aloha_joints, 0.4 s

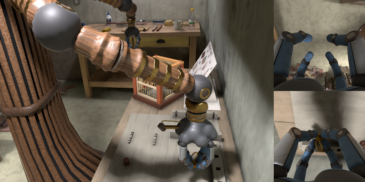R joints 57 79 -119 75 86 -59 -20, 699 -486 82, 0 0 -100, 74 67 0, 19, tips 0 -19 178, 19 0 178, 0 19 178, -19 0 178. L joints 40 67 93 53 -73 -74 36, 366 939 105, 0 1 -100, 67 -74 -1, 60, tips 0 40 179, 39 0 179, 0 -40 179, -40 0 179. Torso joints 487. Camera 584 -1123 673, -9 89 -44, 100 7 -7
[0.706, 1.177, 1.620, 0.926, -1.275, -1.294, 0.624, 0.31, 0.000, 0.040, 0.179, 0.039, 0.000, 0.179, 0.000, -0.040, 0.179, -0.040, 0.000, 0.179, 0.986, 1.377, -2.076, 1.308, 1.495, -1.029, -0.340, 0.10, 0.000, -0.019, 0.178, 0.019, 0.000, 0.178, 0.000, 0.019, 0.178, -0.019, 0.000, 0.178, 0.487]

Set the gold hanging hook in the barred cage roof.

[0.707, 1.176, 1.620, 0.924, -1.275, -1.293, 0.625, 0.31, 0.000, 0.040, 0.179, 0.039, 0.000, 0.179, 0.000, -0.040, 0.179, -0.040, 0.000, 0.179, 0.966, 1.417, -2.081, 1.440, 1.465, -1.049, -0.487, 0.02, 0.000, -0.010, 0.173, 0.005, 0.000, 0.171, 0.000, 0.006, 0.171, -0.006, 0.000, 0.171, 0.488]
